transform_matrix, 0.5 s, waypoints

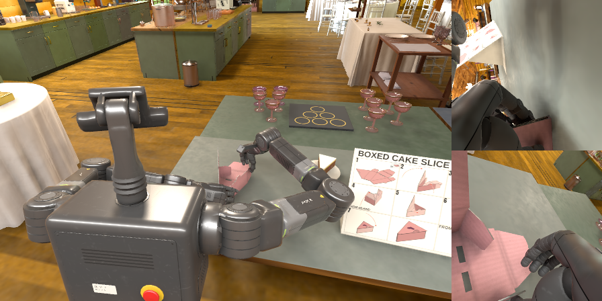R 594 -220 825, 5 3 -100, 84 53 6, 41, tips 14 19 124, 21 74 125, 4 74 125, -12 75 122, -28 77 109. L 404 -143 807, 73 -28 -63, 35 94 0, 21, tips 16 -18 124, 21 -54 126, 5 -55 123, -12 -58 121, -28 -88 110. Base. Camera -343 -259 1508, 83 12 -54, 12 -99 -3
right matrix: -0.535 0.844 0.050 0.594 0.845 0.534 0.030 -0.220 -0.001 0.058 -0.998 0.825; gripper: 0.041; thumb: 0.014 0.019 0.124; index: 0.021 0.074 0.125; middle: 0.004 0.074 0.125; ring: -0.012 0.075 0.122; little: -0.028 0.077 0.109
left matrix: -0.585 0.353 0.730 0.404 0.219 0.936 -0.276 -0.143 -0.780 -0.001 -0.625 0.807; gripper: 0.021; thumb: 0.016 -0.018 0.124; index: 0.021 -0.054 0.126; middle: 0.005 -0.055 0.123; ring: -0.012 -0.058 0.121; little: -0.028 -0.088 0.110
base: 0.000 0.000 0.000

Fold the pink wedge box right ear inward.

right matrix: -0.573 0.809 0.128 0.578 0.819 0.566 0.089 -0.184 0.000 0.156 -0.988 0.828; gripper: 0.040; thumb: 0.015 0.019 0.124; index: 0.022 0.075 0.125; ring: -0.012 0.074 0.122
left matrix: -0.588 0.353 0.728 0.405 0.223 0.936 -0.274 -0.143 -0.778 0.001 -0.628 0.805; gripper: 0.006; thumb: 0.020 -0.059 0.110; index: 0.018 -0.028 0.113; middle: 0.005 -0.044 0.117; ring: -0.012 -0.055 0.120
